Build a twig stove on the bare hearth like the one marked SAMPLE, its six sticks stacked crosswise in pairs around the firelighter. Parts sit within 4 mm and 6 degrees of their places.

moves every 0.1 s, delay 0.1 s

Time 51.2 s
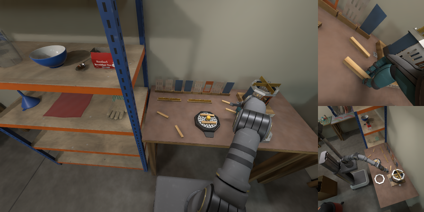C547 R630666384500600500555500584010t512526605i518547607m504549605e573588305

hold
hold
R500501500t503517495
hold
R499501500
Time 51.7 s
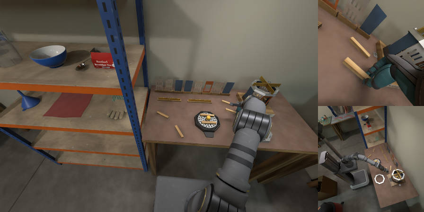C547 R630666384500600500555500584009t512526605i516546607m503548605e573588305

hold
hold
hold
R497490498500503500500t503515495i501488495m500497498
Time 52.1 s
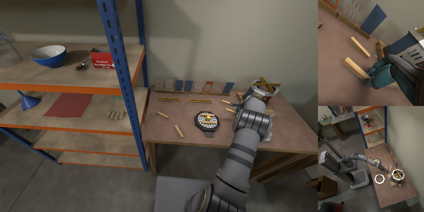C547 R630666384500600500555500584009t512526605i516546607m503548605e573588305

R492481496500507500500t503513496i501490496
R479475490500515500500t503512497i500491497m500498499
R466477482500524500500t502511497i499492497
R455480476499530500500t502510497
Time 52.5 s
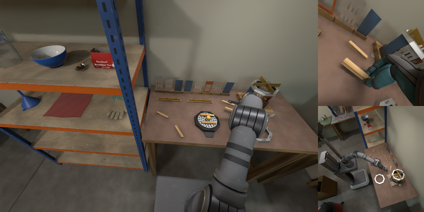C547 R623659380500600500568500573010t512525605i518547607m503549605e561579305

R451483474499533500500t502509498i499492497
R450485473499534500500m500498499
R450486473500534499500i499493498
R450486473499534499500t502509498e430509492
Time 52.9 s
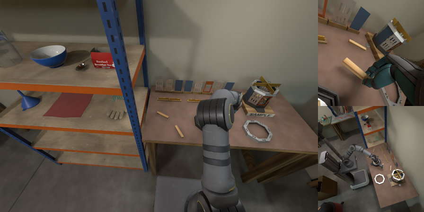C547 R605654370499600500592500539010t512525605i518547606m503549605e534575305

R450487473499533499500
R452490474499531499500
R456495476499528499500
R469503483499519500500
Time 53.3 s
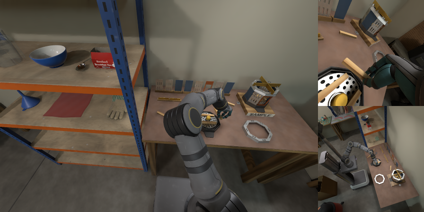C547 R589650362501600501600499504010t513525605i518547607m503549605e517578301

R481510490
R493509496
R497505499
hold
